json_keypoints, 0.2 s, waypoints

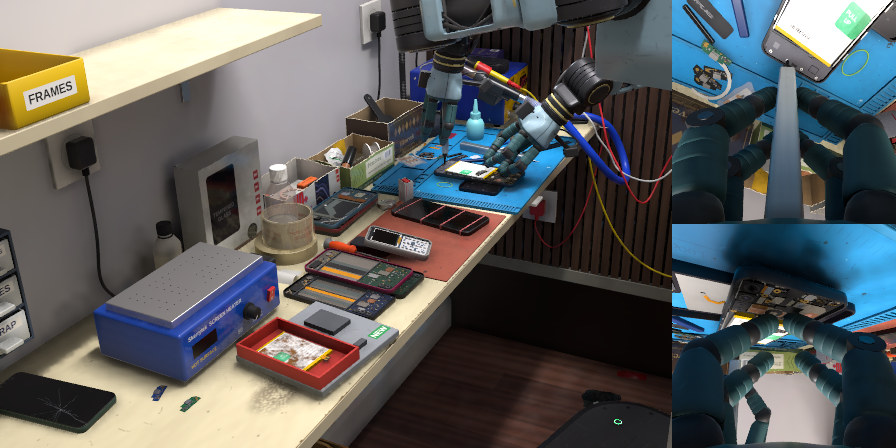R 378 -23 41, 54 47 -70, -66 75 -1, 2, tips 17 -11 129, 19 7 127, -19 17 131, -19 -16 131. L 511 4 81, 16 11 -98, -69 72 -3, 7, tips 18 13 131, 19 -10 131, -19 -3 129, -19 7 131. Base. Camera -528 1255 645, 66 -62 -42, -70 -71 -5
{"right": {"points": [313.9, -78.8, 125.2, 385.8, -31.1, 41.1, 371.1, -14.3, 41.0], "thumb": [17.2, -11.4, 128.7], "index": [18.6, 7.2, 126.9], "middle": [-18.6, 16.7, 130.5], "ring": [-18.6, -16.5, 130.6]}, "left": {"points": [491.3, -9.0, 198.5, 501.3, 13.7, 80.4, 519.8, -5.5, 81.3], "thumb": [18.2, 13.1, 131.0], "index": [18.6, -9.8, 130.8], "middle": [-18.6, -3.1, 128.6], "ring": [-18.6, 6.8, 130.7]}, "base": [0.0, 0.0, 0.000]}

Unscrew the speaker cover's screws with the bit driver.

{"right": {"points": [315.4, -79.5, 117.6, 391.8, -37.8, 32.8, 366.9, -9.3, 32.8], "thumb": [18.2, -17.4, 131.2], "index": [18.6, 16.6, 131.0], "middle": [-18.6, 16.2, 130.6], "ring": [-18.6, -16.0, 130.8]}, "left": {"points": [492.4, -10.1, 193.2, 503.8, 11.3, 75.2, 518.1, -2.6, 75.8], "thumb": [18.4, -2.9, 124.1], "index": [16.6, 14.1, 116.9], "middle": [-18.6, 14.9, 117.8], "ring": [-18.6, -14.9, 118.3]}, "base": [-0.1, -0.1, 0.000]}
